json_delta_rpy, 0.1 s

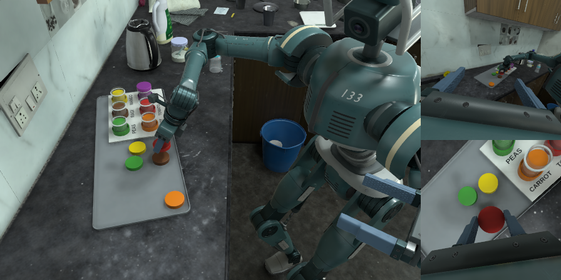R 499 -276 930, 32 -29 -90, -68 -74 0, 56. L 346 316 1240, 47 -88 -7, -88 -45 -16, 110. Base. Camera 682 512 1652, -30 -68 -67, -91 42 -1

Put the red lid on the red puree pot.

{"right": {"position": {"x": -3.6, "y": -21.8, "z": 4.5}, "rotation": {"roll": 0.1, "pitch": -0.1, "yaw": 0.7}, "grip": 0.49}}
